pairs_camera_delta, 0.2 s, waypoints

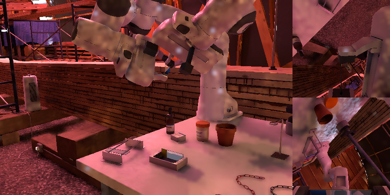R 53 -93 847, 91 35 24, 8 -69 72, 80. L 75 -104 834, -57 55 61, -82 -45 -35, 0. Camera 1200, -3 -98 -20

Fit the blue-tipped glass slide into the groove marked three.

R: position x=-14 y=+2 z=+2 | L: position x=+5 y=-1 z=-8 rotation rx=-0.3 ry=-0.7 rz=-1.4
